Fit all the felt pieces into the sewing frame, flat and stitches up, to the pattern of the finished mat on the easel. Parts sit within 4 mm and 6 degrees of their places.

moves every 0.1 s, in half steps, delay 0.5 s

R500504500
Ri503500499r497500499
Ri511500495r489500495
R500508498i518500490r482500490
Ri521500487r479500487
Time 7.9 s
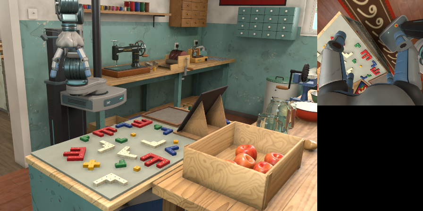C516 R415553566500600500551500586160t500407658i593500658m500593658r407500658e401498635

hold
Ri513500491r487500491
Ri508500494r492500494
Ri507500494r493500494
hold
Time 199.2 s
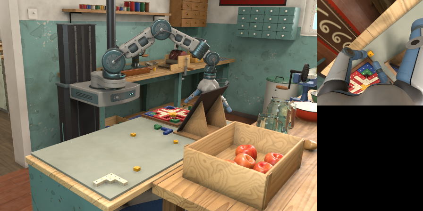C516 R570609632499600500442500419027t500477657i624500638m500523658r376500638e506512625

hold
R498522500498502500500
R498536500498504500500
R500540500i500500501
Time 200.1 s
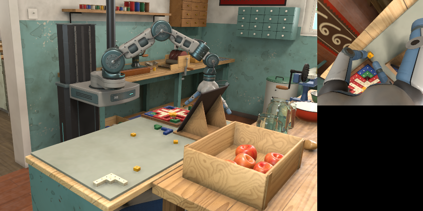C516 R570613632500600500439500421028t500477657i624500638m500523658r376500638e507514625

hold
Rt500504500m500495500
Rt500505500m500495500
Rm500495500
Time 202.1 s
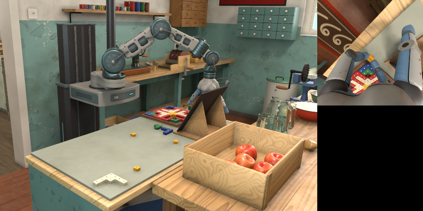C516 R570609632500600500438500421013t500483657i609500650m500515657r391500650e506512625

R406496511500502500500r502500501
R392498510
R389500504r502500501
R389504494
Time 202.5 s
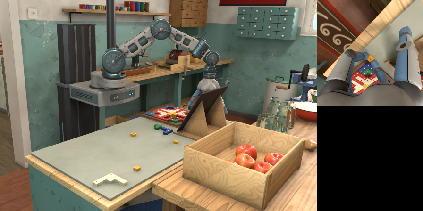C516 R569609632500600500439500421013t500483657i605500653m500515657r394500652e505511625

R391508484r503500502e421470485
R390512479e421478485
R391514476502502502500
R398512479r500500499
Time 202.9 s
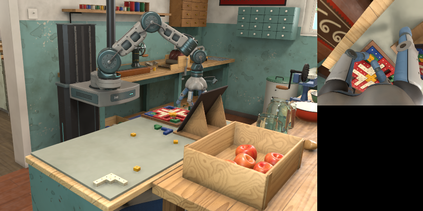C516 R551607634500600499438500422013t500484657i605500653m500516657r395500652e492503625

R410516481500502502500
R427514486
R447512492r504500502
R470510496
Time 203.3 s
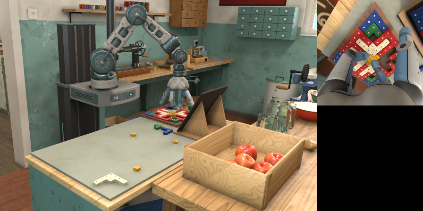C516 R528608632500600499438500422013t500484657i605500653m500516657r397500654e475496622

R488508498
hold
hold
hold
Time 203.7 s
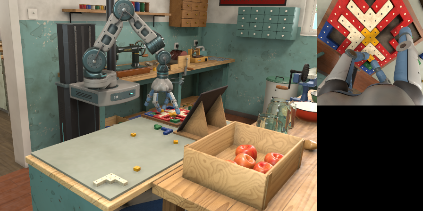C516 R509610628500600499437500423013t500484657i605500653m500516657r397500653e462491620

hold
hold
hold
R500508502
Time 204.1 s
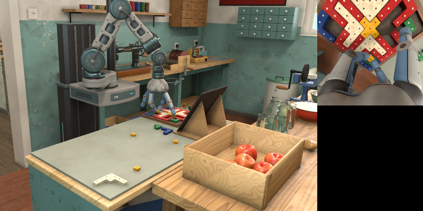C516 R505610628500600500437500423013t500484657i605500653m500516657r401500655e459490620

R500510502
R500514502
R500518500
R500516500
R500512500
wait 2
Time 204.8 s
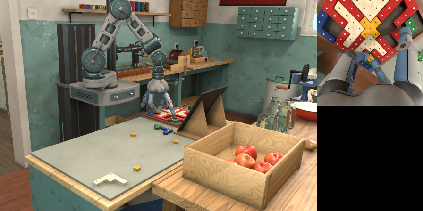C516 R505611628500600500437499423013t500484657i605500653m500516657r402500656e460491620

hold
hold
hold
Rt500503499m500496498
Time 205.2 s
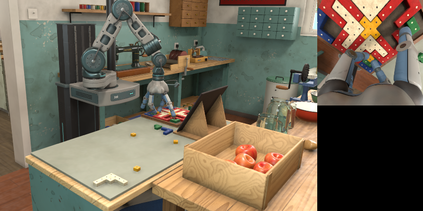C516 R505612628500600500437499423013t500484657i605500653m500516657r402500656e461491621

Rt500501500m500501500
Rt500498500m500502500
Rt500496500m500504500
Rt500496500
hold
Rt500498500m500502500
Rt500498500
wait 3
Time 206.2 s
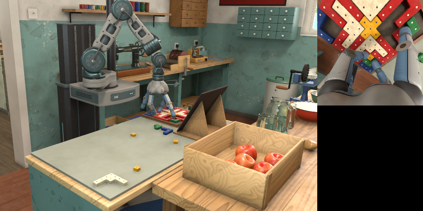C516 R505612628500600500437499423020t500481657i605500653m500519657r402500656e461491621

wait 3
R500496500
R500484500
R500464500i508500495r489500494
R500450500i510500493r485500491
R500452500t500500501m500501501r480500487
R500466500i507500495
R500484500i506500495r489500491
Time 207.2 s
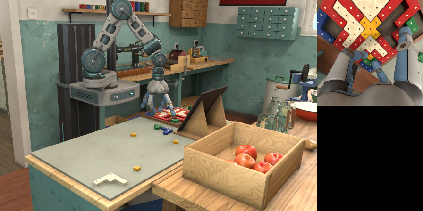C516 R505611628500600500437500423023t500479657i605500653m500521657r402500656e461491621

Ri506500495r493500494
Ri506500495
Ri505500495
Ri504500496r499500499
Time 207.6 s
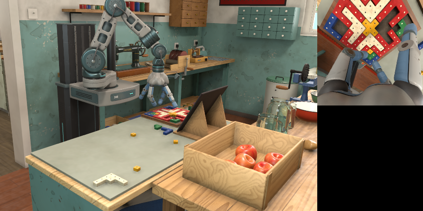C516 R505601628500600500437500423024t500478657i614500647m500521657r385500646e454488619

B497500496
B487500485
Ri501500499 B473501472
R496504499500502500500 B460501463
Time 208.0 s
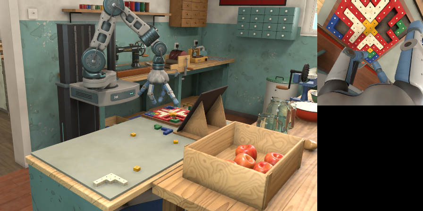C516 R505599628500600500437500423024t500478658i620500641m500522658r377500639e452487619

B450501456
B444502447
B441502440
B441502440
